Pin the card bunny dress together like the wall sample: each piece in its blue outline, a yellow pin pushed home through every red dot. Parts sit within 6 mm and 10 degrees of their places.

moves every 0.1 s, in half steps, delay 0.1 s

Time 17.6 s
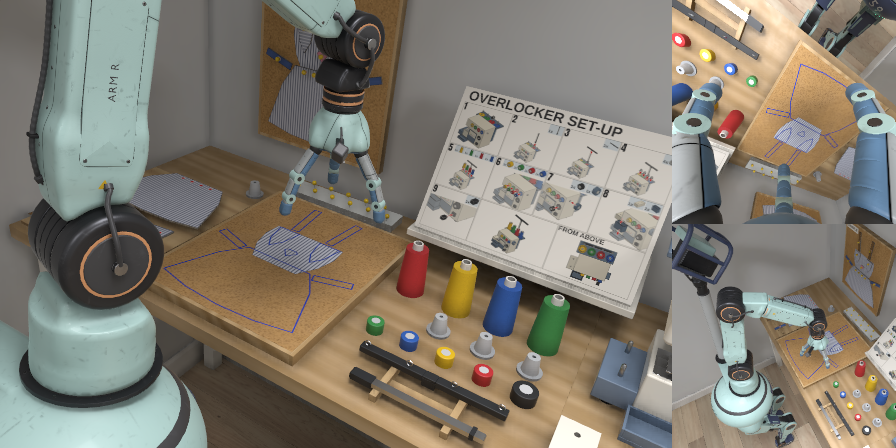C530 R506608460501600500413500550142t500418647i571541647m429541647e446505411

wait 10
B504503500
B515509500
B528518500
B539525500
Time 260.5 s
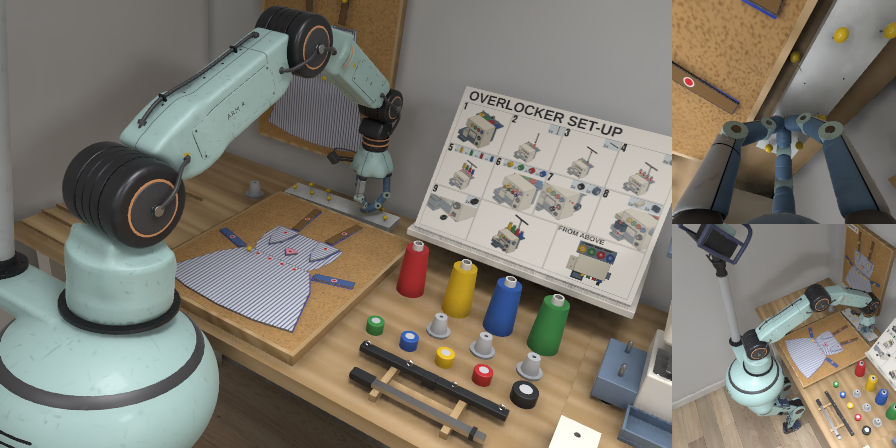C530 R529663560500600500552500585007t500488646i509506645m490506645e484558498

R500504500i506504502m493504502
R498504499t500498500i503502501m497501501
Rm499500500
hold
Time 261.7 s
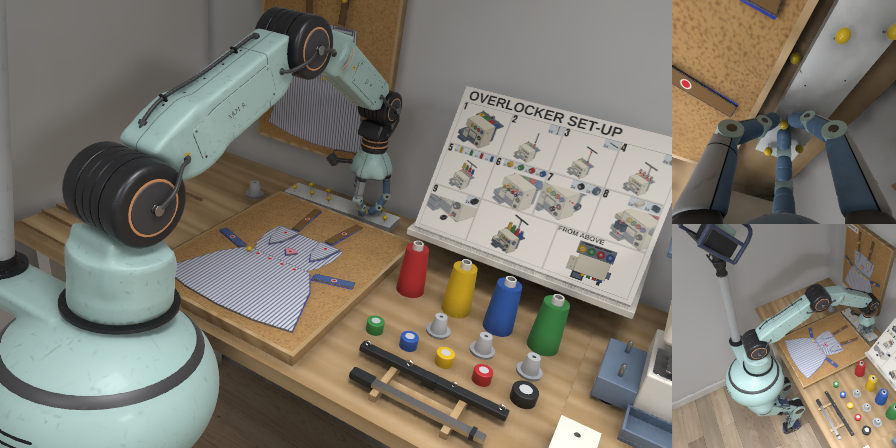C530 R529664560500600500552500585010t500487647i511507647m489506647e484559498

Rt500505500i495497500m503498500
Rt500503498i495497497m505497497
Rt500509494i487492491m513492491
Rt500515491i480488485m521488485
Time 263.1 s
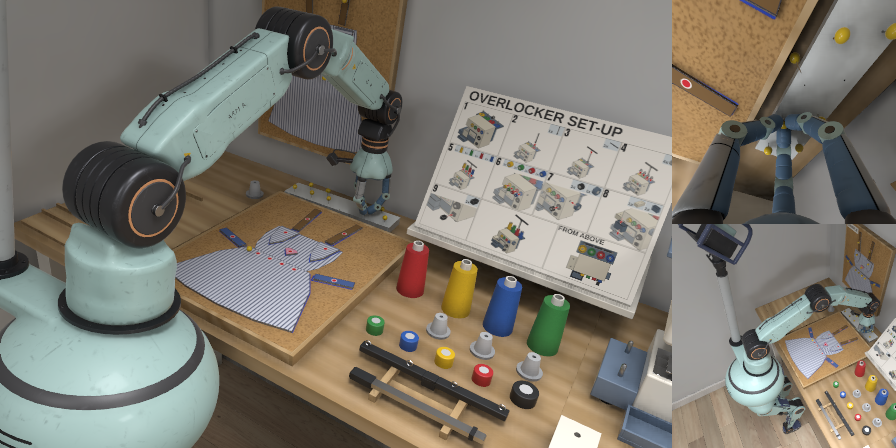C530 R529663560500600500552500585004t500490645i509505646m491505646e484558498

hold
hold
hold
R500490500
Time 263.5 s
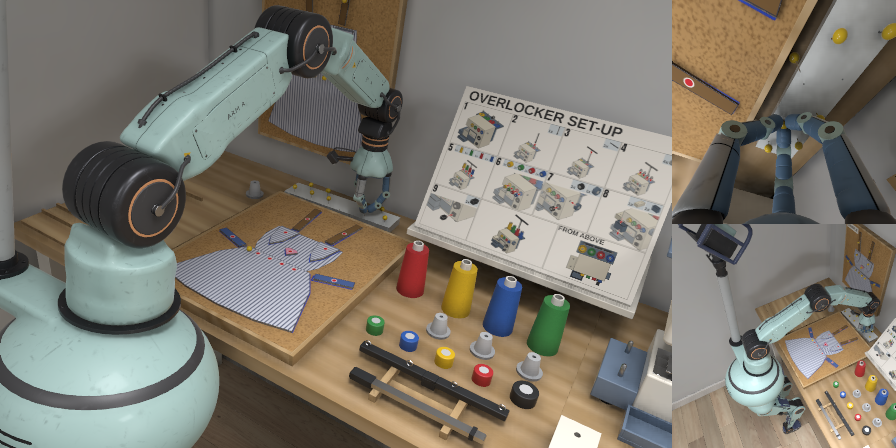C530 R529662560500600500552500585004t500490645i509505646m491505646e484558498

R501482498
R501476498
R500476500
R500484500
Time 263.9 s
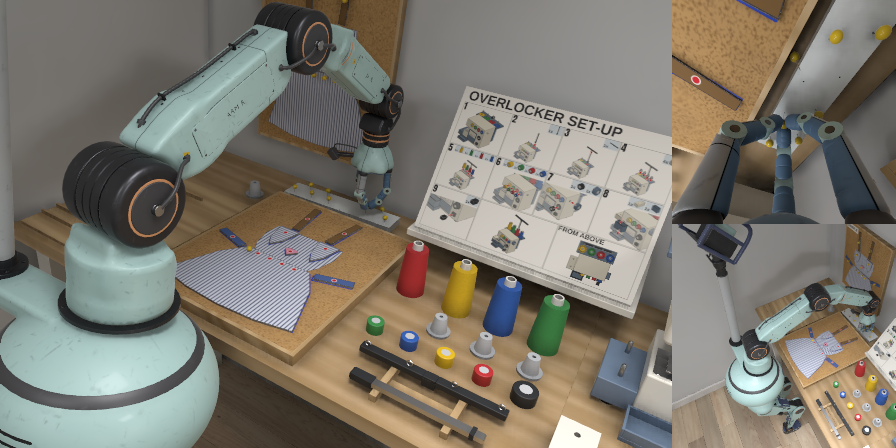C530 R529658560500600500552500585004t500490645i509505646m491505646e483556497

R500492500
hold
hold
hold
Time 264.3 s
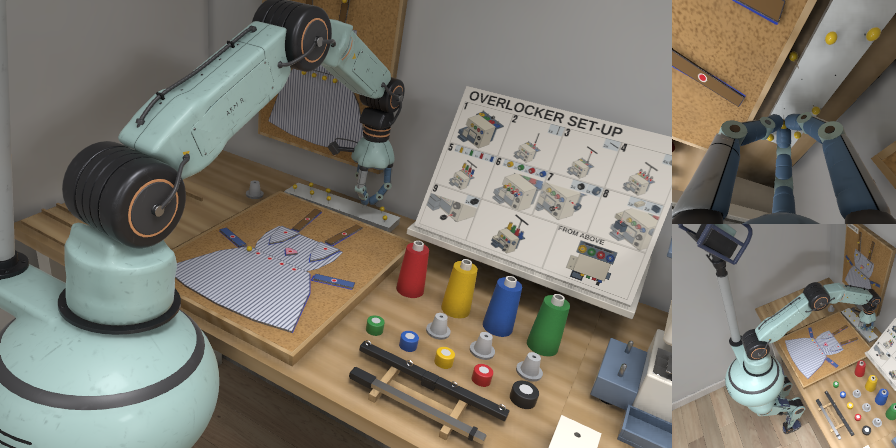C530 R529657560500600500552500585004t500490645i509505646m491505646e483555497

R488490486
R474480468
R459482445
R447494428
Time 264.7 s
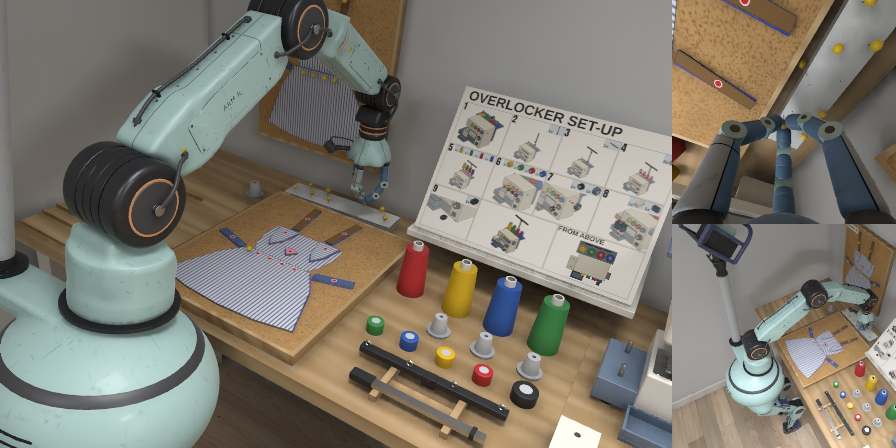C530 R524654553500600500552499585004t500490645i509505646m491505646e480546493

R441500419
R439500418
R441500419
R439502418
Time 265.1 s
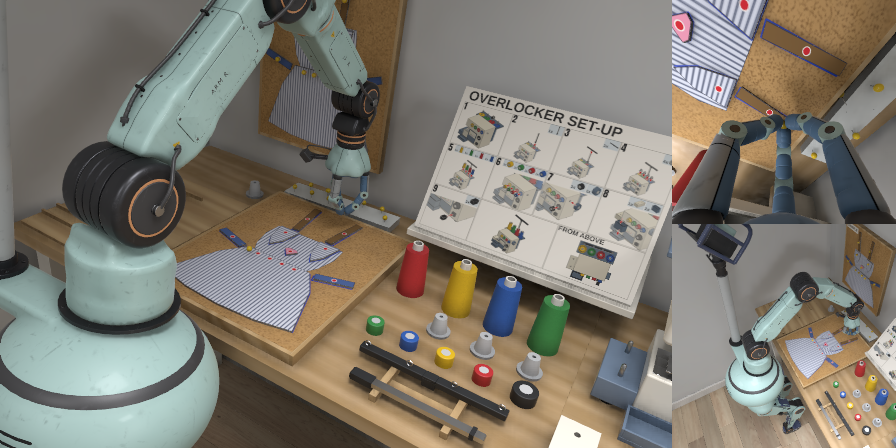C530 R511654536501600501552499585004t500490645i509505646m491505646e473532484

R438502420
R440500421
R441500422
R441502419
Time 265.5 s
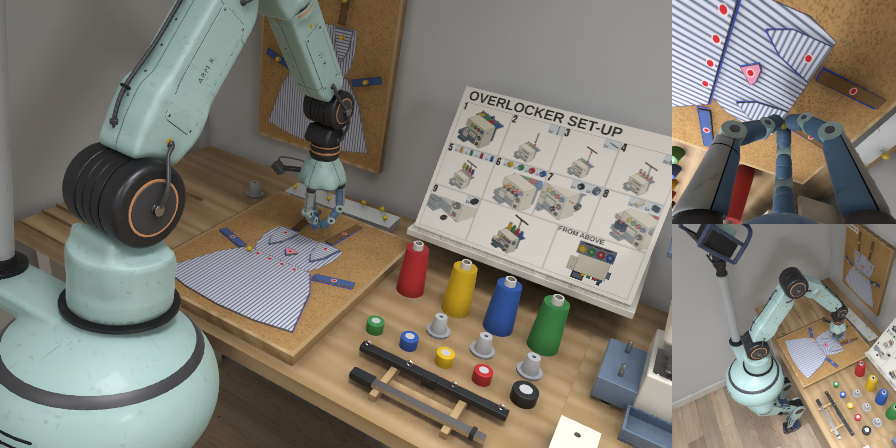C530 R498654518501600501552499585004t500490645i509505646m491505646e467522475

R441502419
R445500424
R457500441
R471502460
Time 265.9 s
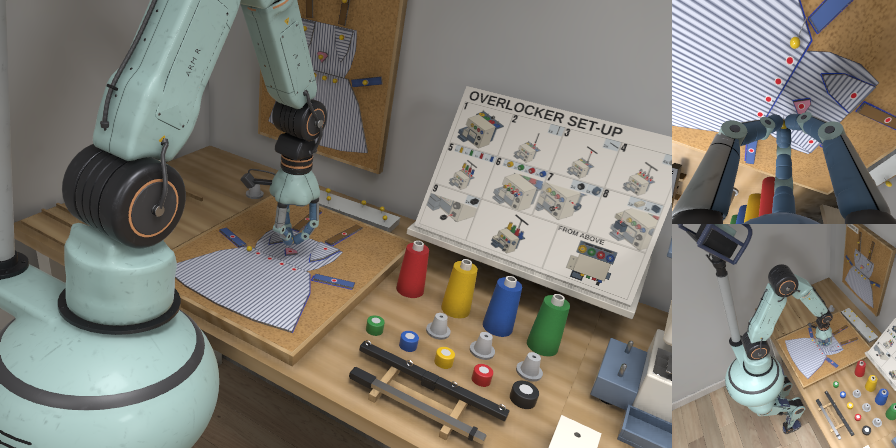C530 R487654502500600501552499585004t500490645i509505646m491505646e461516467

R485502481
hold
R500500500
hold
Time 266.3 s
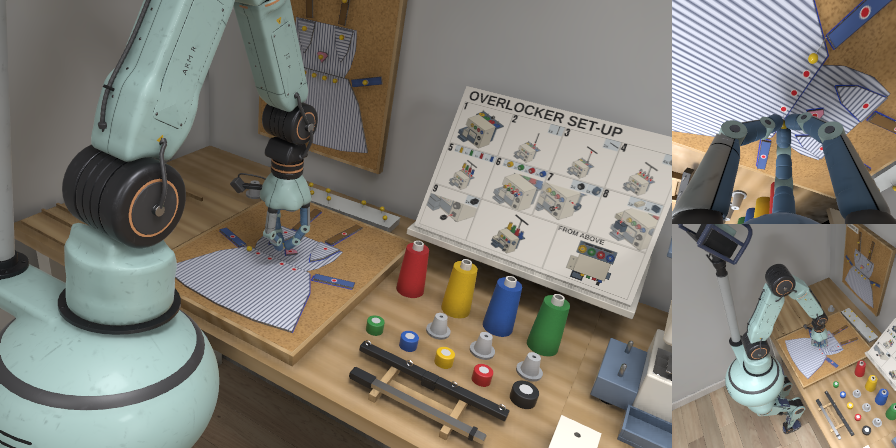C530 R485655500500600500552500585004t500490645i509505646m491505646e460515466

hold
R500506500
R500514500498500499500
R500516500
R500514500
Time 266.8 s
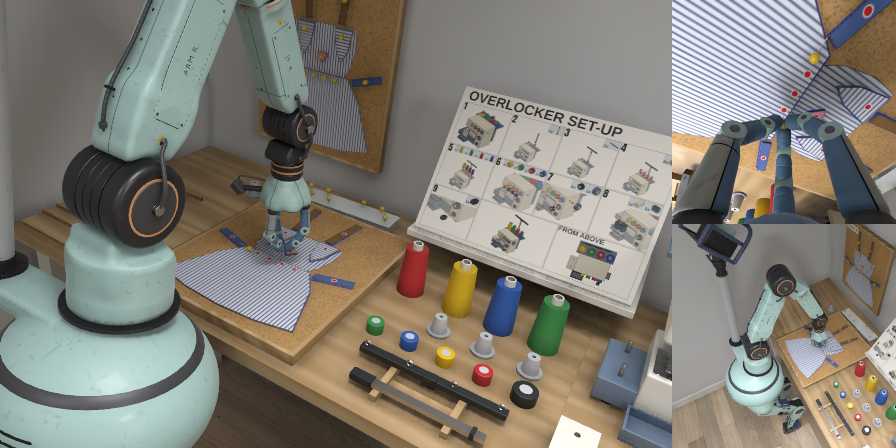C530 R485657500500600500552500585004t500490645i509505646m491505646e461517468

R500512500
R500508500
R500504500
R500504500
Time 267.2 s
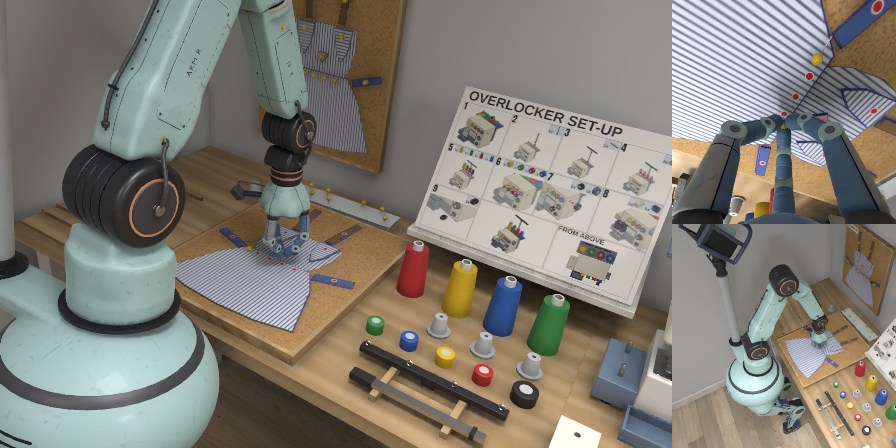C530 R485659500501600500552500585004t500490645i509505646m491505646e462518469

hold
R500502500
R500502500
Rt500514493i479489486
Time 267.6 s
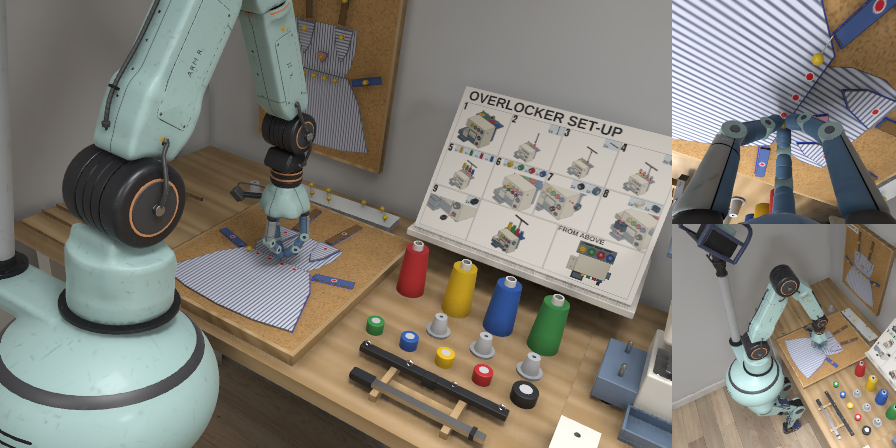C530 R485659500501600500552500585004t500490645i509505646m491505646e462518470

R500502500
hold
hold
hold
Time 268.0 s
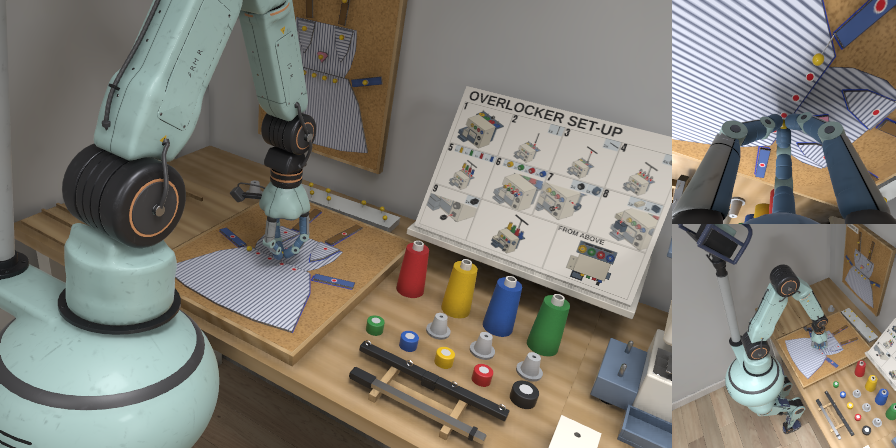C530 R485660500501600500552500585004t500489646i509505646m491505646e463518470

R502502501
R502504501
hold
hold
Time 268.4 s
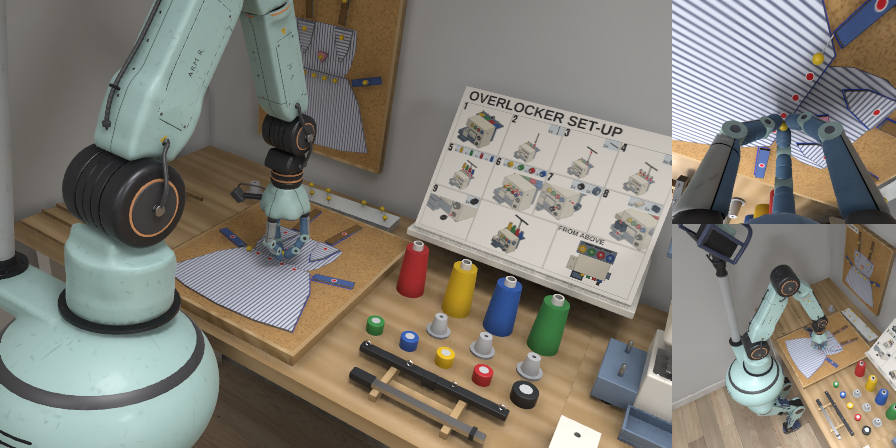C530 R485660500501600500552500585005t500489646i509505647m491505646e463518470

hold
R500496500
R500492500
R505484509
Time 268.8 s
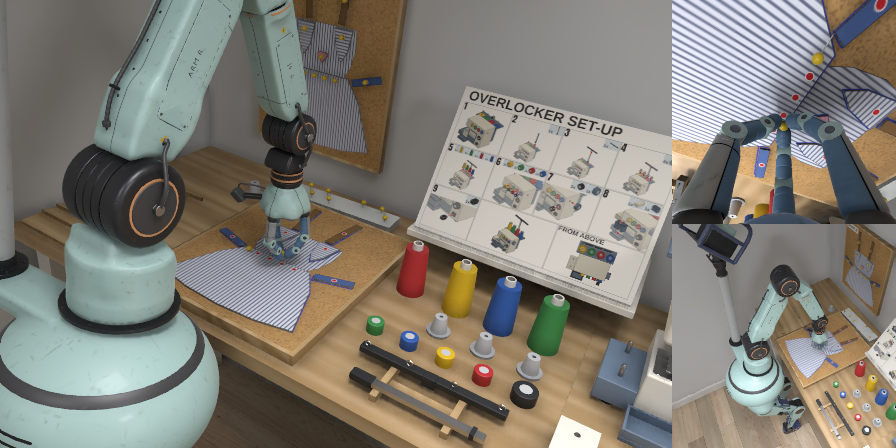C530 R485659500501600500552500585005t500489646i509505647m491505646e462518470

R514478521
R526480538t500516491i479489485m522489485
R538488552
R546494561
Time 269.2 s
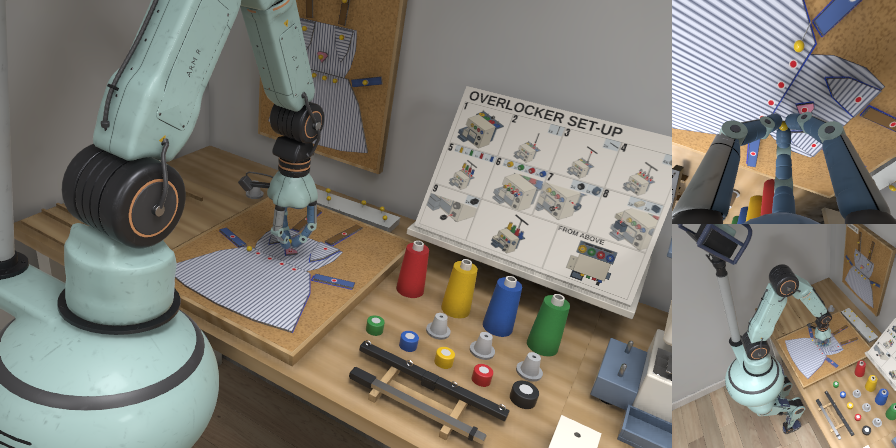C530 R490655507501600499552500585005t500489646i509505646m491505646e463519471

R550498563
R550500566
R550500566
R552500567
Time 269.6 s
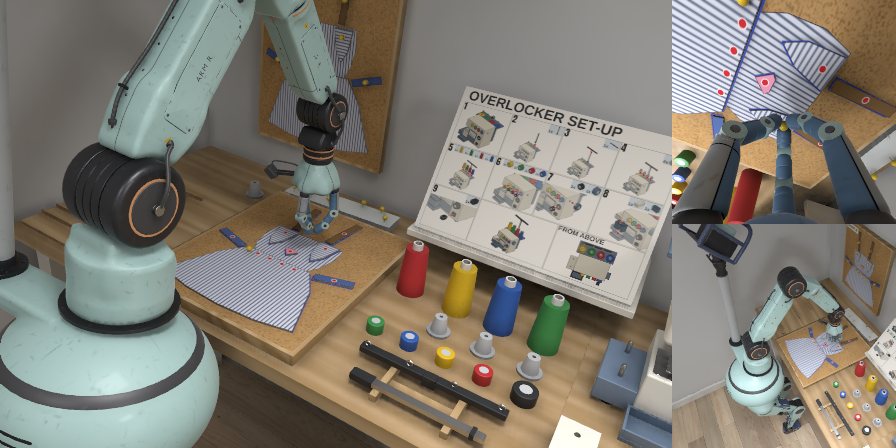C530 R501655522500600499552501585005t500489646i509505646m491505646e468525477

R552500567
R550500563
R550500563
R550500566
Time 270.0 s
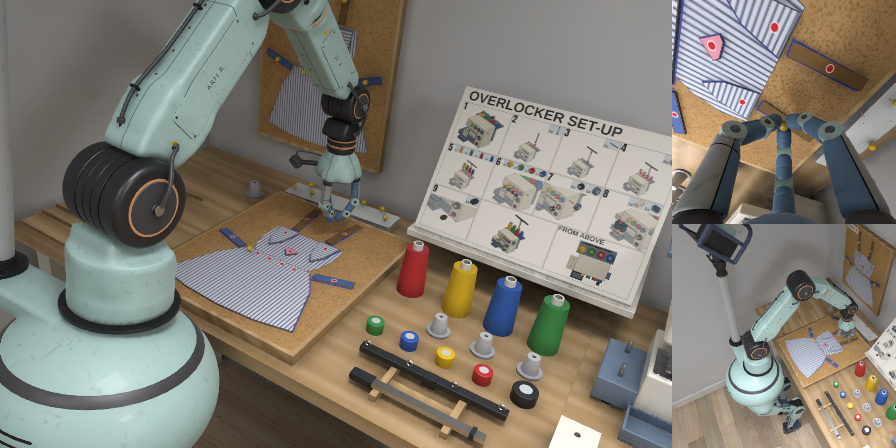C530 R512655536500600499552501585005t500489646i509505646m491505646e474534485

R552500567503500500500
R550500566
R548502562
R540508556
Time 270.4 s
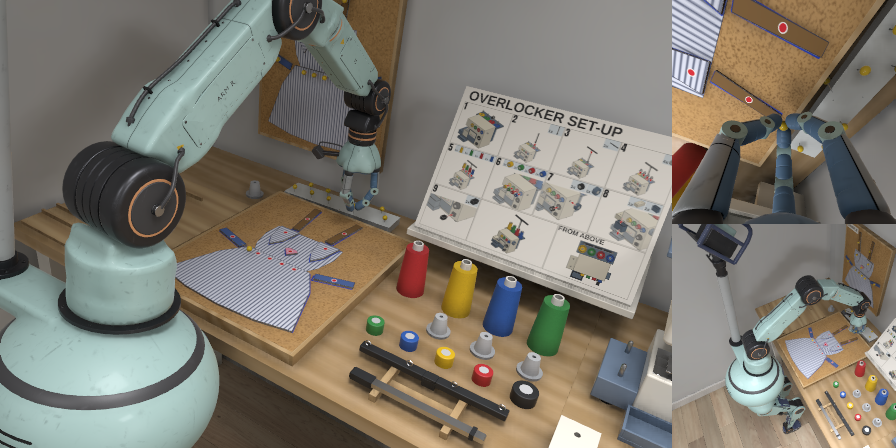C530 R523655550500600500552500585005t500489646i509505646m491505646e480545492

R533512548
R525512537
R518512529
R511508516
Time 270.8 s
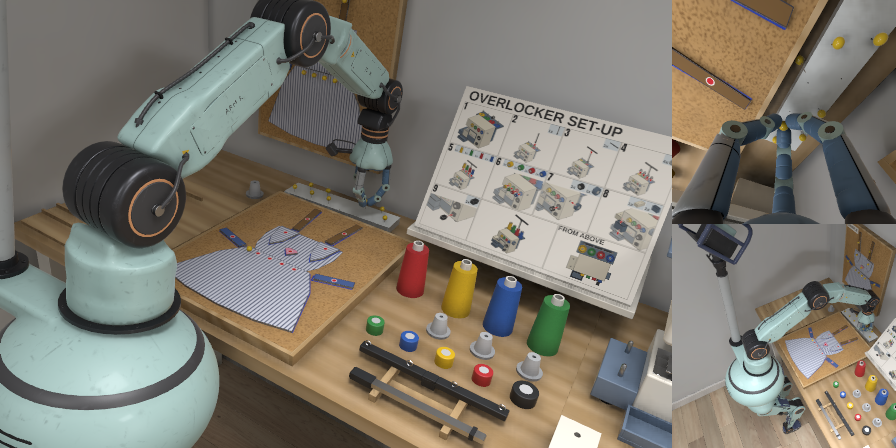C530 R529657559500600500552500585005t500489646i509505646m491505646e483555497

hold
hold
hold
Rm521489486
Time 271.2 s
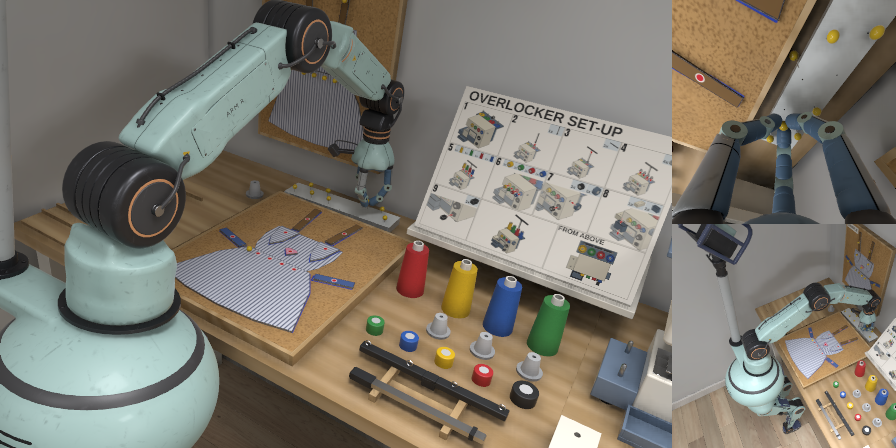C530 R529658560500600500552500585005t500489646i509505646m491505646e483556497

hold
R500500500500502500500
R498500499500516500500
R497502498500532500500
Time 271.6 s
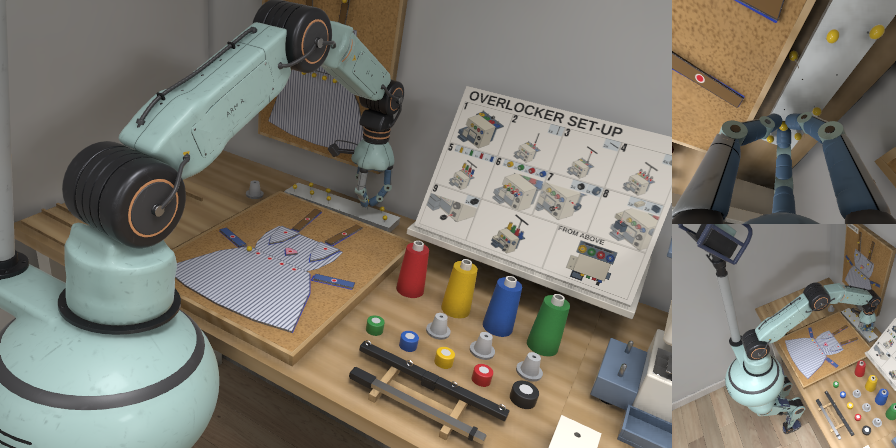C530 R529658560500600500556500583005t500489646i509505646m491505646e483556497

R495502496500546500500
R495502494500556500500
R495502494500560500500
R495502494500562500500
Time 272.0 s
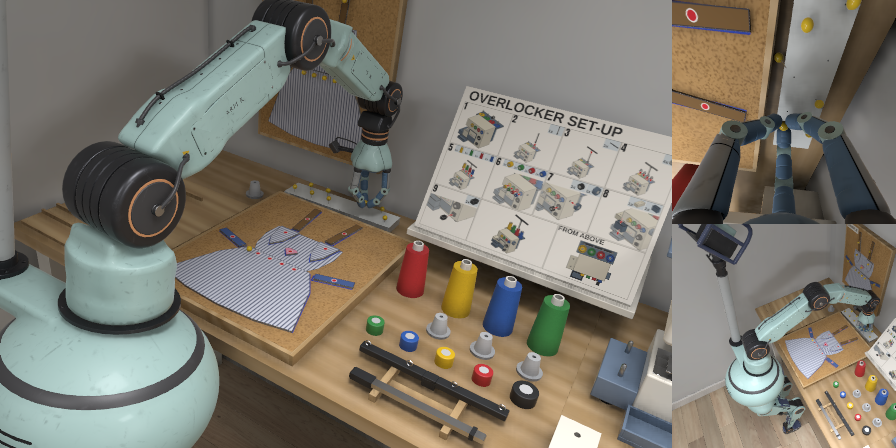C530 R528658558500600500584500554005t500489646i509505646m491505646e483554496

R495502494500562500500
R496502492500560500500
R496502492500560500500
R496502495500560500500
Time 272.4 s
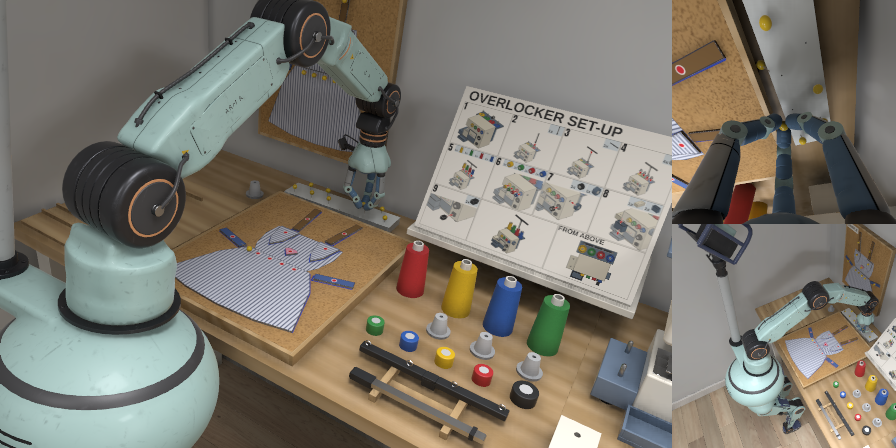C530 R527659557500600500599500511005t500489646i509505646m491505646e482553496

R496508495499548502500
R496512495500534500500
R498516499500518500500
R500516500
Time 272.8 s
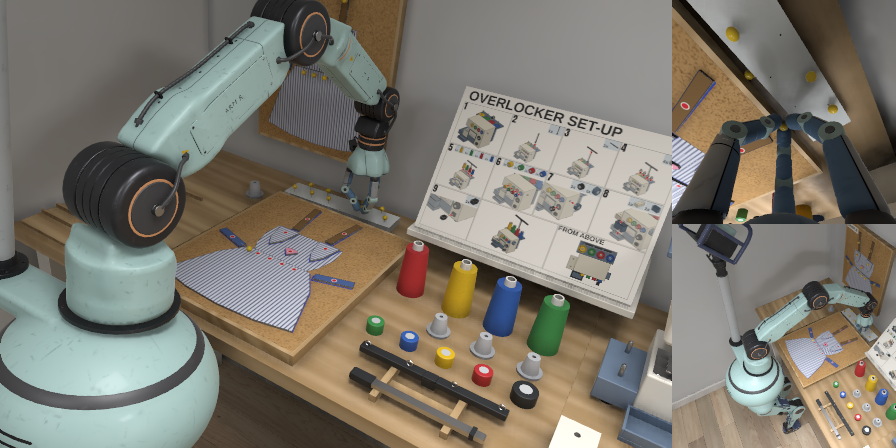C530 R527661556500600500599500484005t500489646i509505646m491505646e483553496

R500512500
hold
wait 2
R498500499
R496500495t500517490m520489486
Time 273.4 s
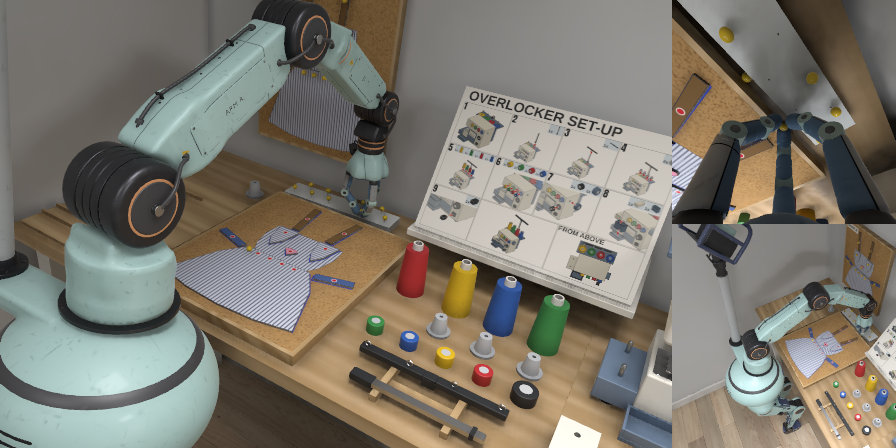C530 R527663556500600500599500484005t500489646i509505646m491505646e483554496

R496500495
R498500493
R496500495
R496500495
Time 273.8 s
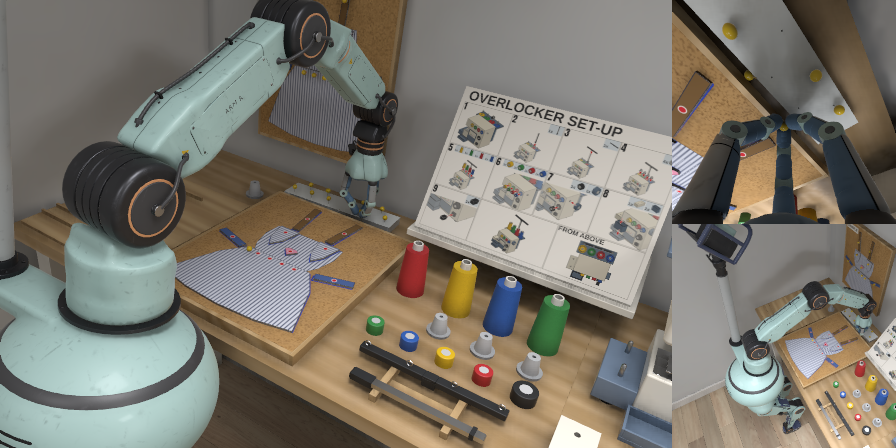C530 R526663555500600500599500484005t500489646i509506646m491505646e483553495

R496500495
hold
hold
hold
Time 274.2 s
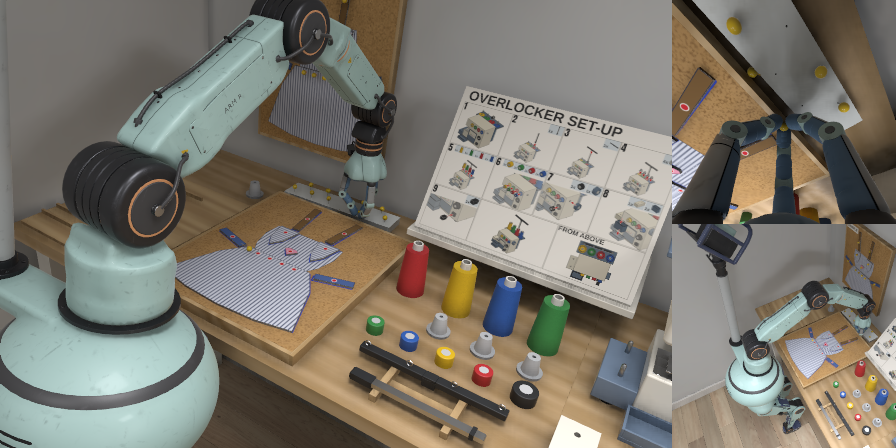C530 R525663554500600500599500484005t500489646i509506646m491505646e482552495

hold
R500486503
R505474506499498502500
R509478512500490507500
R512488517500480513500
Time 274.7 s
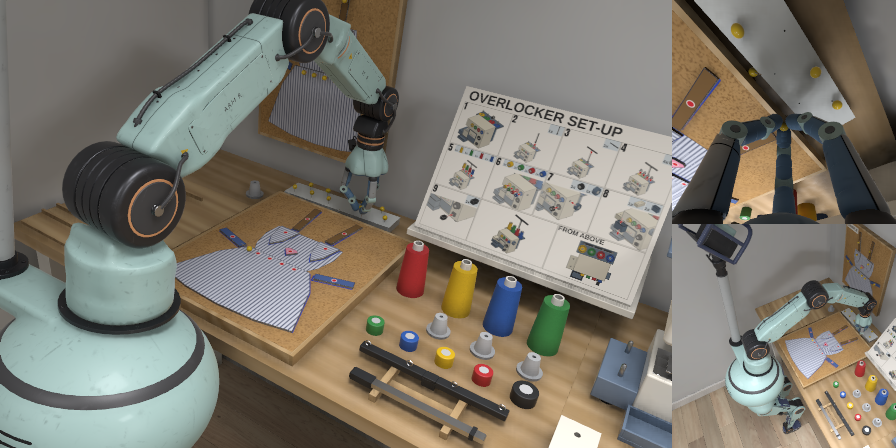C530 R526659555498600500599502487005t500489646i509506646m491505646e483552495

R516494522501476516500
R517498521501476516500
R512506517501480511500
R505510509502488507500
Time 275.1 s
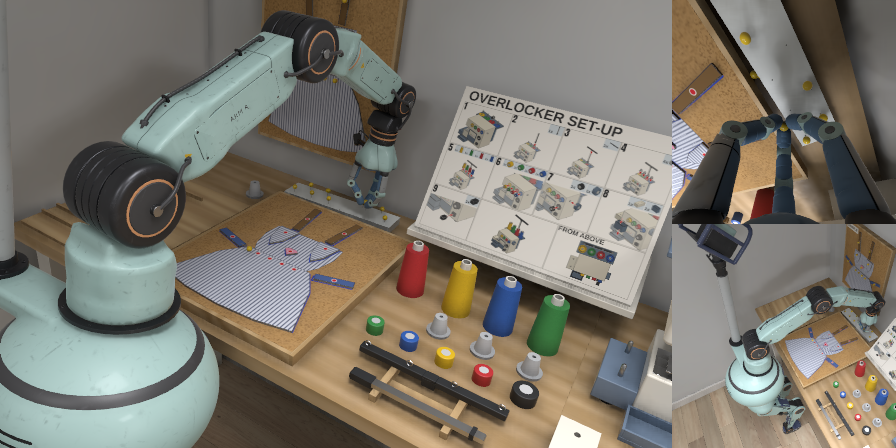C530 R529658559487599499599513504005t500489646i509506646m491505646e487562497

R502508504
hold
R501500498500500500500
hold
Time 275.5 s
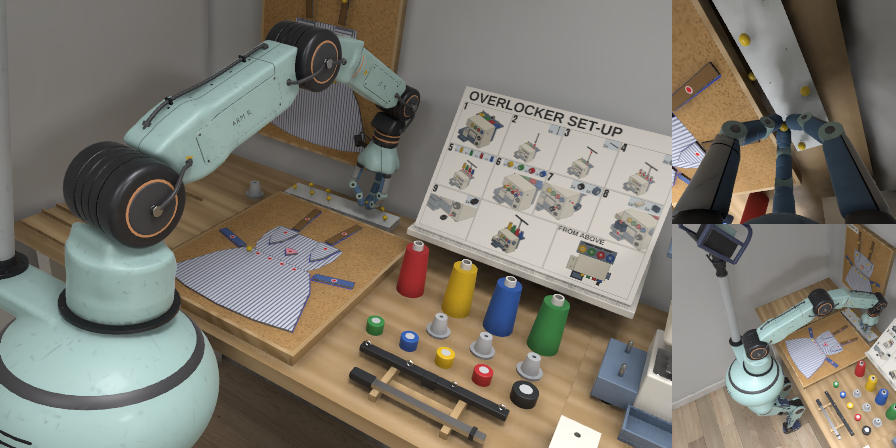C530 R529659560486599499599514506005t500489646i509506646m491505646e488563498

hold
hold
R499504502
R498508503
R498510503
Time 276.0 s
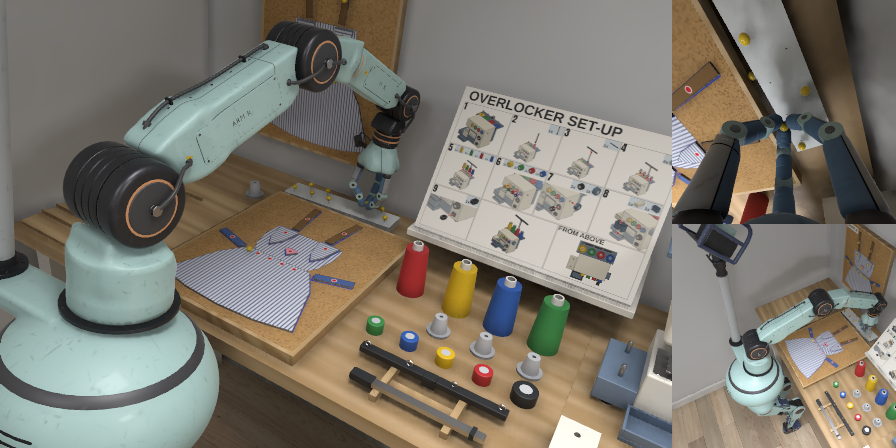C530 R529660560486599499599514506005t500489646i509506646m491505646e488564498

R497508500
hold
R500500500
hold
hold
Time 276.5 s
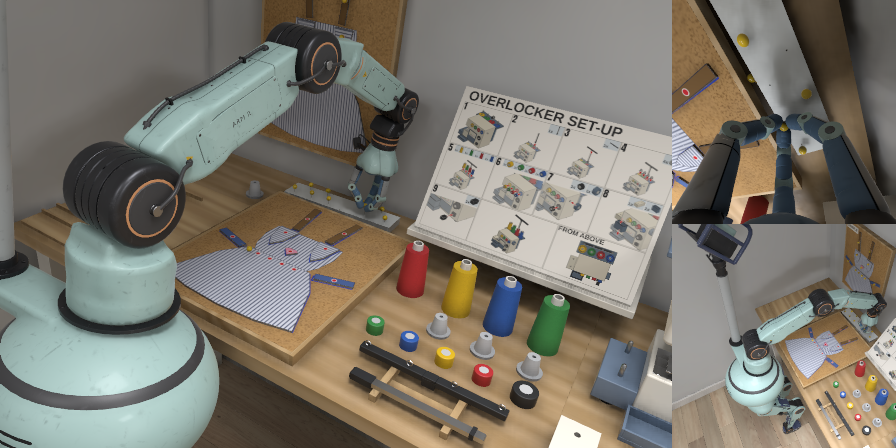C530 R529661560486599499599514506005t500489646i509506646m491505646e488564498

R501500498
hold
R501502498
R500504500
R500504500
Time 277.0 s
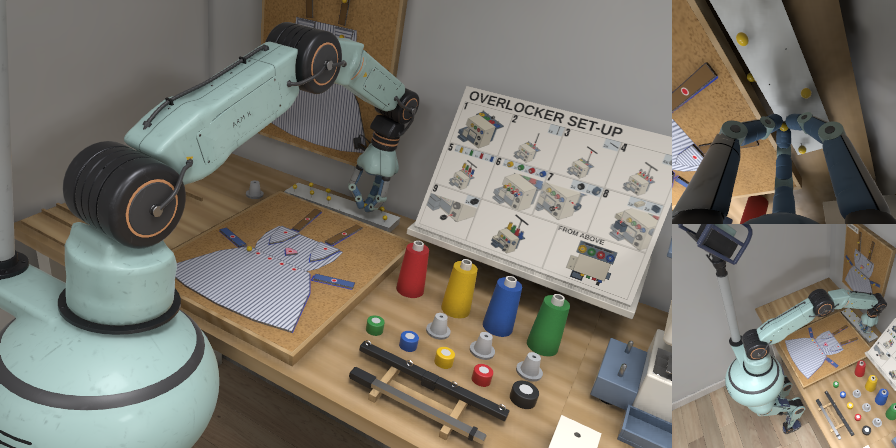C530 R529661560486599499599514506005t500489646i509506646m491505646e488565498

R500504500
hold
hold
hold
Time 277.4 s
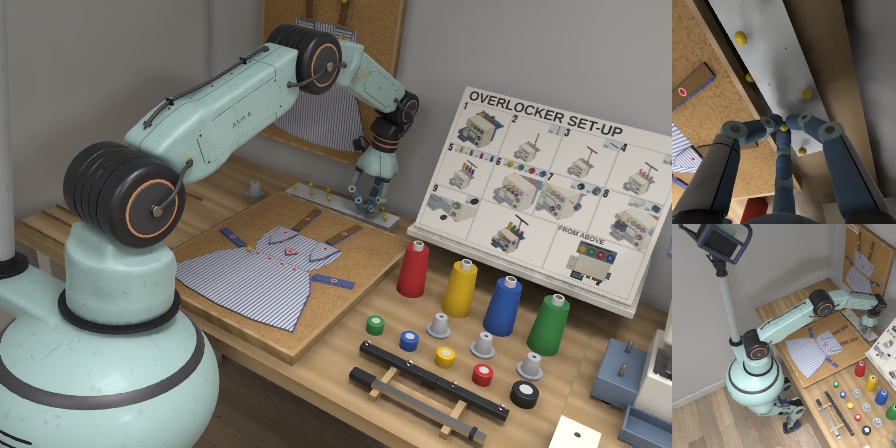C530 R529662560486599499599514506005t500489646i509506646m491505646e488565498

R500502500
R500506500
R500508500
R502506501
R502504501
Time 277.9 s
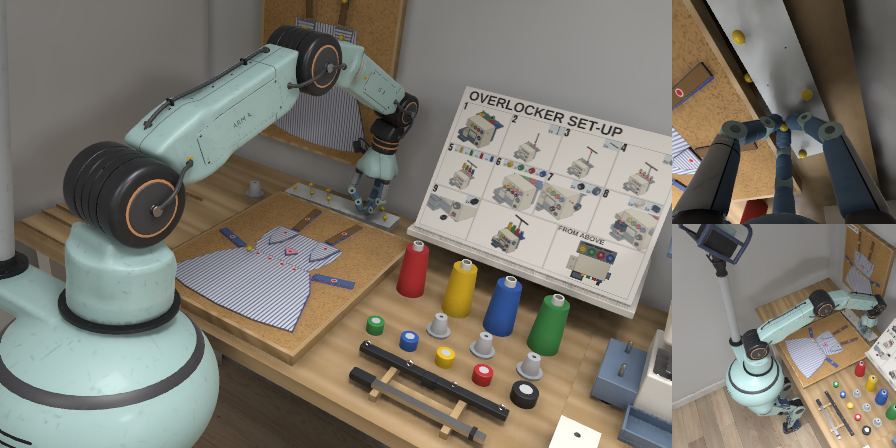C530 R529663560486599499599514506005t500489646i509506646m491505646e489566498

R500504500
hold
hold
hold
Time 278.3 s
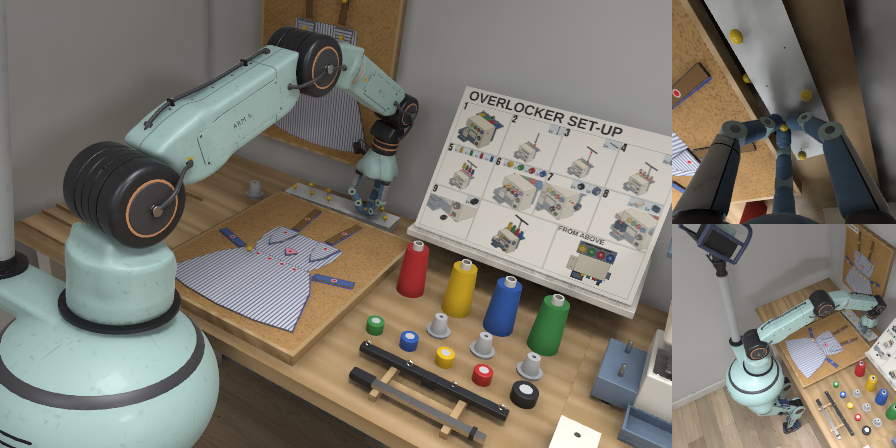C530 R529664560486599499599514506005t500489646i509506646m491505646e489566498

R500502500t499516490i480487485m521489486
R500504500
R500504500
R500504500
hold
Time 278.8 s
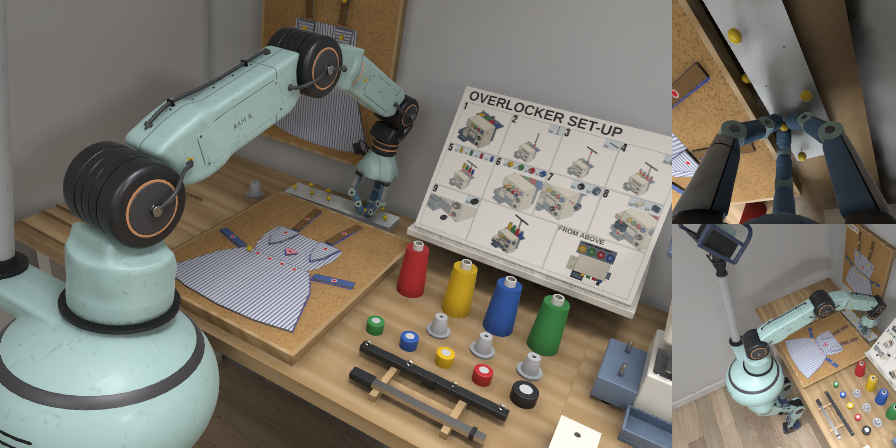C530 R529665560486599499599514506005t500489646i509505646m491505646e489566498

hold
hold
R500502500
hold
R500504500
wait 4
R500500500t500508496i489494494m511494494
R500498500t500500501i499500500m501500500
R500498500t500498500i502501500m498501500
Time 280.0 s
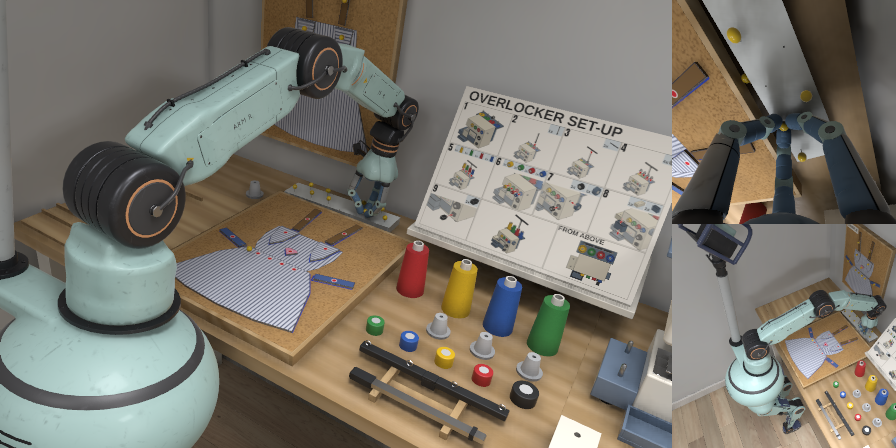C530 R529665560486599499599514506007t500488646i510506647m490506647e489566498

R500496500t500496500i503502500m497502500
R500484500500498500500t500495499i505503499m495503499
R500472500501492498500t500494500m495503500
R500478500504470495500t500497500
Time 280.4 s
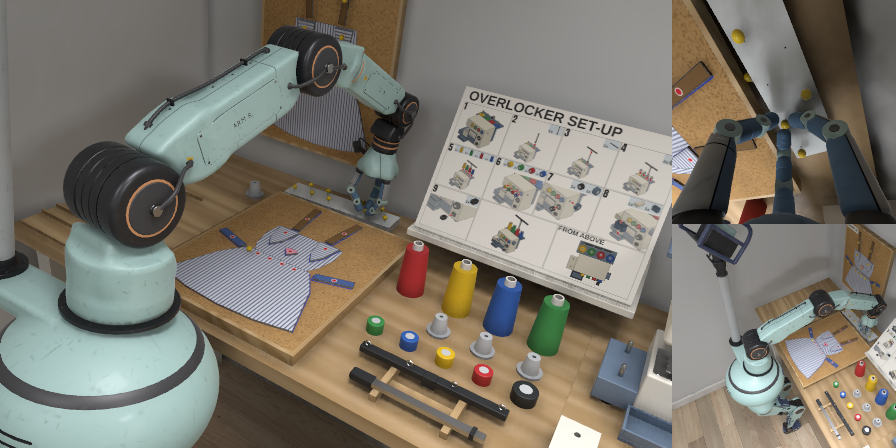C530 R529661560487599499599513509017t500483646i514508646m486508646e488564498

R500490500508448493500m498501500
R499496502508440493500
R498498499506436492500
R498500499505436491500
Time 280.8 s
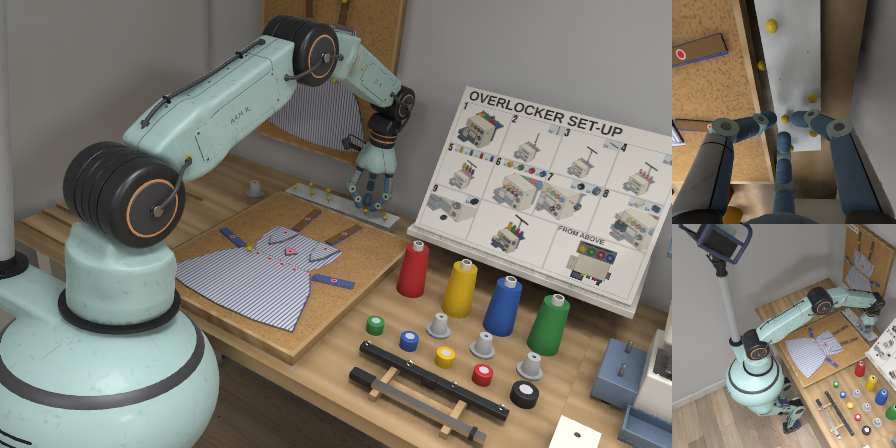C530 R529660560492600500586507550020t500482646i516509646m484509646e486560497

R497498500505436491500
R498500499503440490500
R498504499502448491500
R500514500501468496500
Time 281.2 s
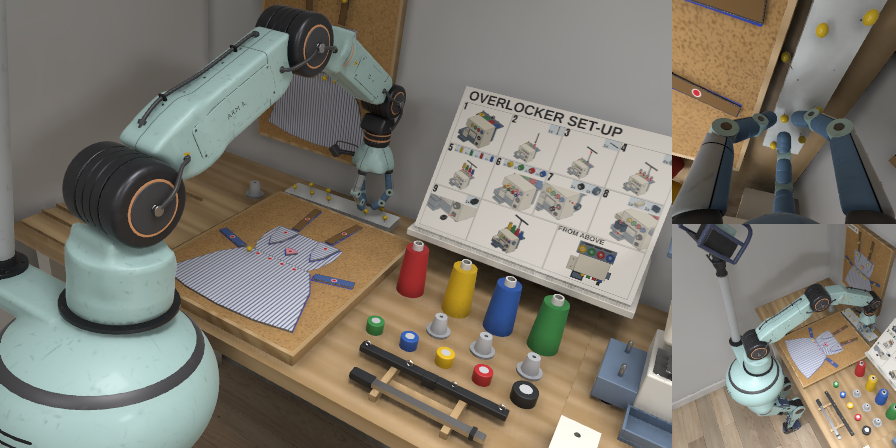C530 R529660560500600500556500583020t500482646i516509646m484509646e484557497

R500520500
R500518500500498500500
R500510500
hold
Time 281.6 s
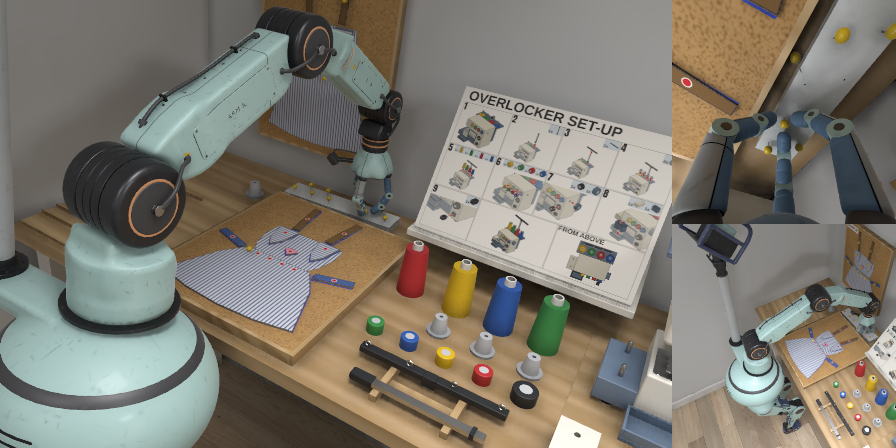C530 R529663560500600500552500586020t500482646i516509646m484509646e484559498

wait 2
Rt500504500i497498500m504498500
hold
Rt500504500i496498500m504498500
Rt500504500i496498500m504498500
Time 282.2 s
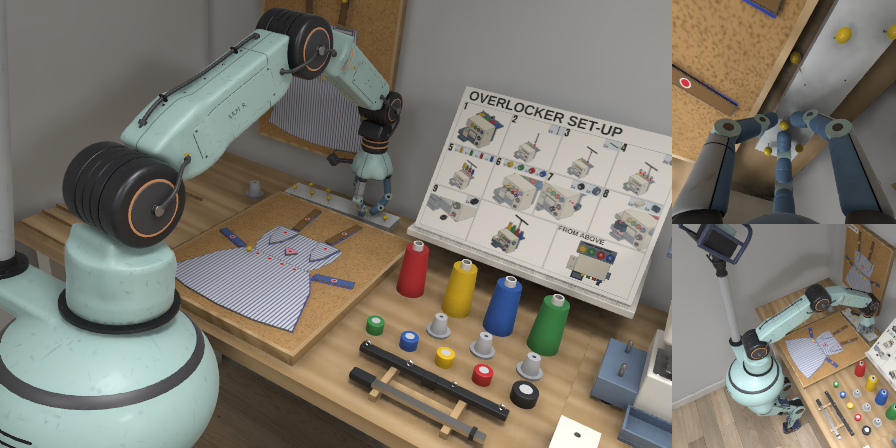C530 R529664560500600500552500586014t500485646i514508646m487508647e484559498

Rt500504500i496498500m504498500
Rt500504500i496498500m504497500
Ri498499500m502499500
Rt500505497i493496495m508495495
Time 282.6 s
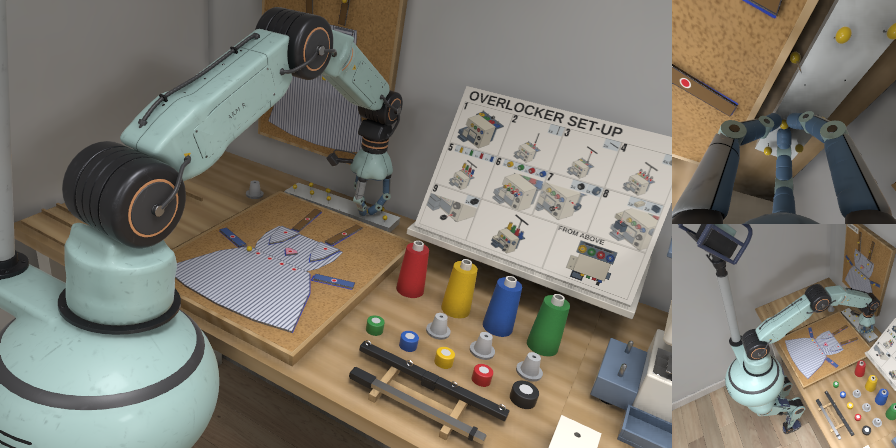C530 R529663560500600500552500586008t500488647i511506647m490506647e484559498

Rt500511493i485491490m516491489
Rt500516490i479488485m521488484
Ri481489487m520489486
Rm519489487
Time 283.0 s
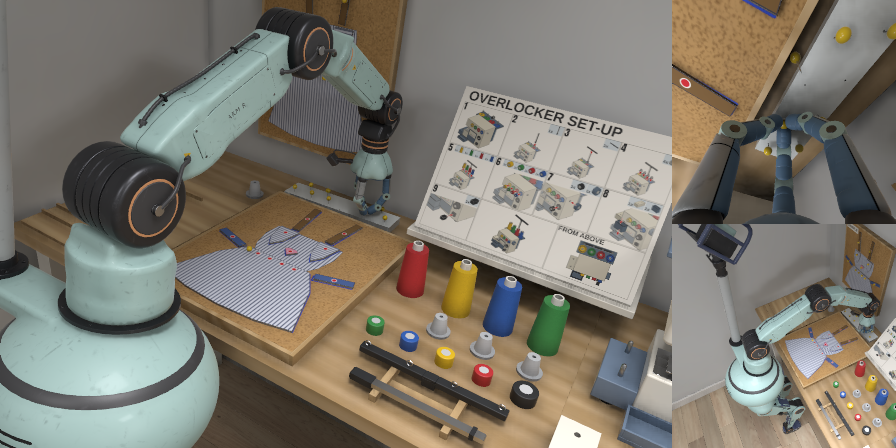C530 R529664560500600500552500586004t500490645i509505646m492505645e484559498

hold
hold
R500496500i481488487
R500492500
R500484500
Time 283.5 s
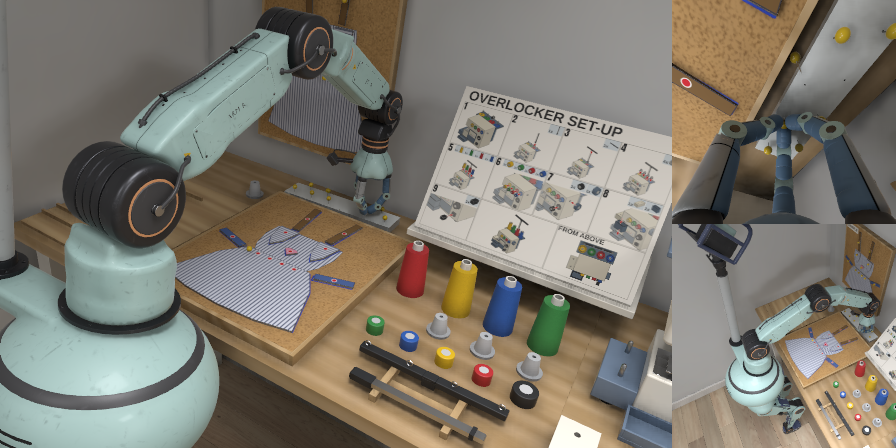C530 R529663560500600500552500586004t500490645i509505645m492505645e484558498

R500480500
R500476500
R500476500
R500482500
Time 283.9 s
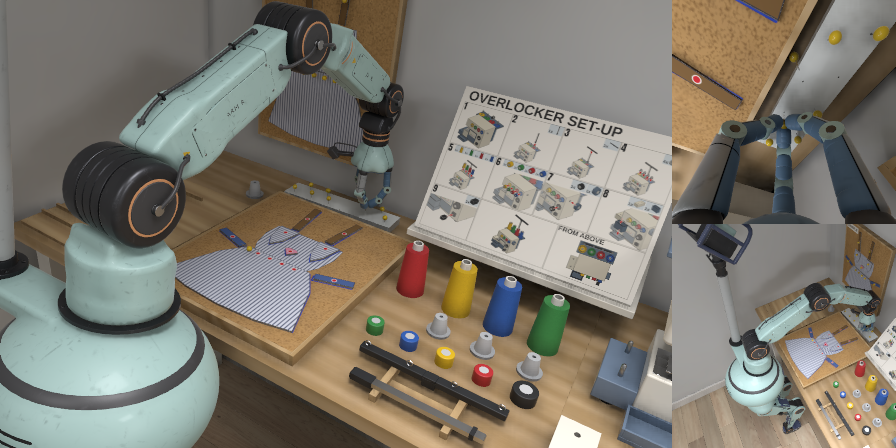C530 R529658560500600500552500586004t500490645i509505645m492505645e483556497

R500492500
hold
hold
hold
R489488484
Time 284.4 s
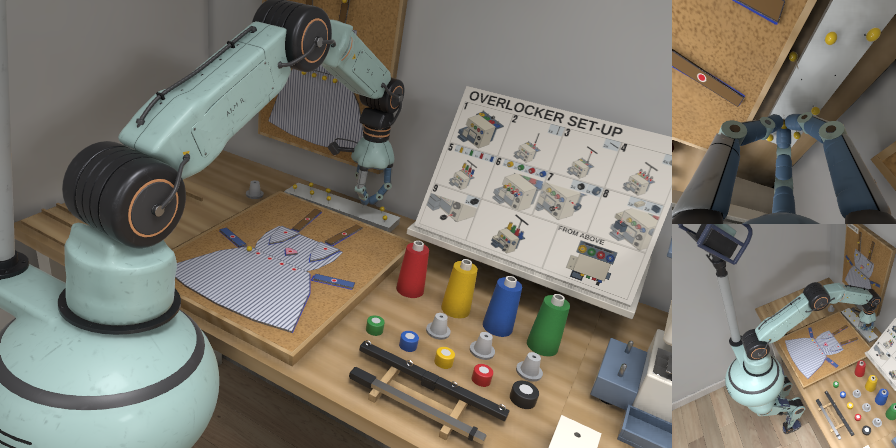C530 R529657560500600500552500586004t500490645i509505645m492505645e483555497

R476478466
R459482445
R447494428
R440498421
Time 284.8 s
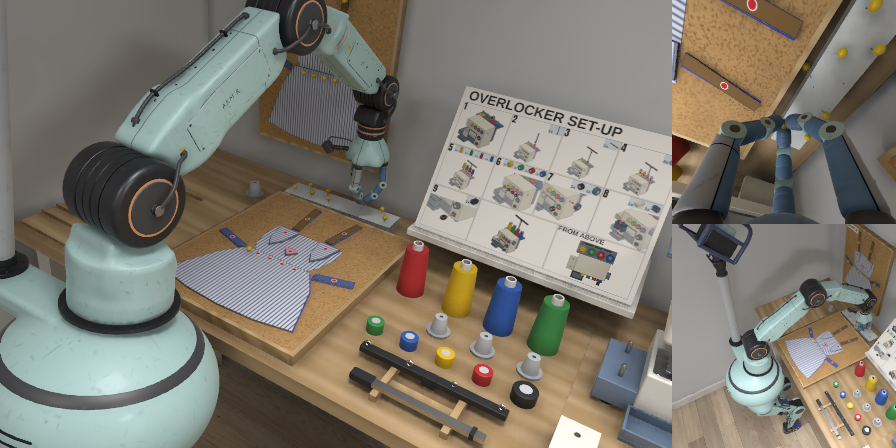C530 R523654551500600501552499586004t500490645i509505645m492505645e478542490

R439500418
R439500418
R441500419
R440502421
